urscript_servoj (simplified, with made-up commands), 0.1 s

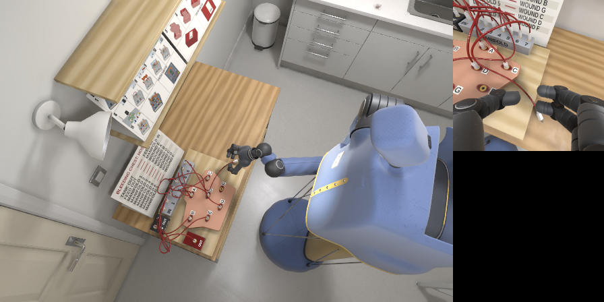R joints -7 6 -34 130 70 -76 33, 582 -72 958, 60 14 -79, 29 -96 6, 26, tips 0 -25 159, 15 23 160, -15 23 160. Torso joints 916. Base. Camera 389 439 2438, 14 -35 -93, -93 -37 0
servoj([-0.1180, 0.0981, -0.5948, 2.2686, 1.2171, -1.3339, 0.5809])
rq_move(212)
set_thumb([0.000, -0.025, 0.159])
set_index([0.015, 0.023, 0.160])
set_middle([-0.015, 0.023, 0.160])
set_torso([0.916])
set_base([0.000, 0.000, 0.0000])

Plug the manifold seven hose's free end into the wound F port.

servoj([-0.1275, 0.0157, -0.4021, 2.2221, 1.0280, -1.5450, 0.5270])
set_index([0.015, 0.024, 0.160])
set_middle([-0.015, 0.024, 0.160])
set_base([0.000, 0.000, -0.0005])
